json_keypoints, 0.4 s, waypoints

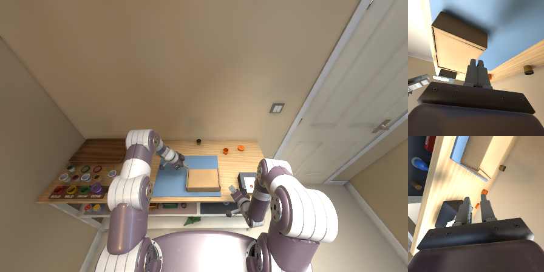R 399 -169 124, 82 20 -54, 33 60 73, 24. L 544 114 141, 13 -48 -87, 96 27 0, 5. Base. Camera 26 1 907, 72 0 -69, 0 -100 0
{"right": {"points": [300.9, -193.7, 188.1, 391.9, -182.3, 107.7, 406.4, -156.3, 139.6]}, "left": {"points": [528.2, 171.7, 245.7, 556.1, 117.8, 141.5, 532.3, 111.2, 141.4]}, "base": [0.0, 0.0, 0.000]}

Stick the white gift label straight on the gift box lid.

{"right": {"points": [262.2, -269.9, 153.3, 371.3, -264.3, 98.9, 382.6, -255.3, 140.1]}, "left": {"points": [528.0, 170.7, 245.7, 557.0, 117.4, 141.3, 530.7, 110.1, 141.2]}, "base": [-0.2, -0.2, 0.000]}
